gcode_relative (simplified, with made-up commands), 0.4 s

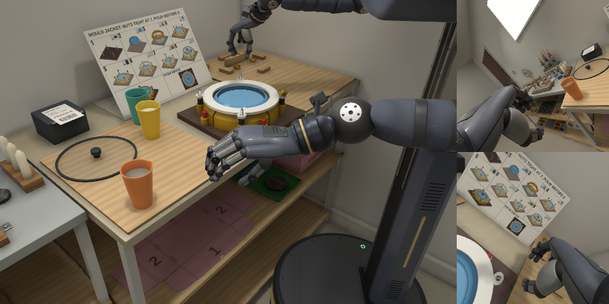R 440 -390 958, 0 1 -100, 86 -52 -1, 40, tips 15 19 124, 23 74 125, 7 74 125, -10 40 66, -21 39 60. L 374 354 999, 50 7 -87, -86 -11 -50, 44, tips 15 -18 124, 21 -76 125, 4 -77 125, -12 -77 121, -27 -78 109. Base. Camera 302 863 1396, 12 -82 -56, -99 -14 -1

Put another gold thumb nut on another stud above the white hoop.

T1 G91 G1 X44.3 Y-83.7 Z4.2 A-0.1 B-0.3 C-1.0 S40.3
T2 G91 G1 X0.0 Y0.0 Z0.0 A0.0 B0.0 C0.0 S43.8
